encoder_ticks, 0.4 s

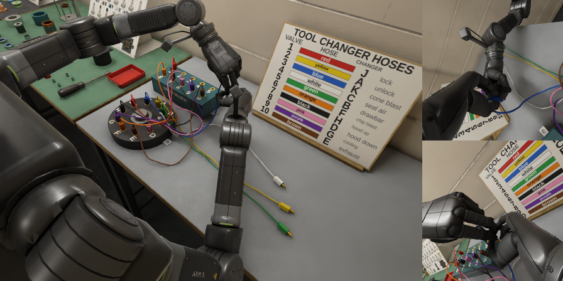R joints 25 16 -23 108 31 -44 83, 551 -21 162, 30 94 -19, 95 -32 -8, 4, tips 18 33 107, 19 59 108, 6 45 63, -10 43 56, -22 41 51. L joints 86 18 -73 74 101 -67 -63, 545 -34 189, 33 -11 -94, 31 95 0, 7, tips 15 -33 124, 24 -57 125, 7 -55 126, -9 -41 58, -21 -40 53. Torso joints 315. Base. Camera 17 -406 645, 53 43 -73, 64 -77 0
2327,2227,1784,3281,2402,1553,2995,4,18,33,107,19,59,108,6,45,63,-10,43,56,-22,41,51,3027,2256,1223,2886,3202,1280,1331,7,15,-33,124,24,-57,125,7,-55,126,-9,-41,58,-21,-40,53,315,0,0,2048

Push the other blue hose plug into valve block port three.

2328,2227,1784,3281,2403,1552,2995,9,18,30,106,19,61,108,6,44,63,-10,44,55,-21,41,51,3027,2256,1223,2886,3201,1280,1331,0,16,-51,118,22,-49,122,5,-46,122,-10,-42,57,-21,-41,51,315,0,0,2048
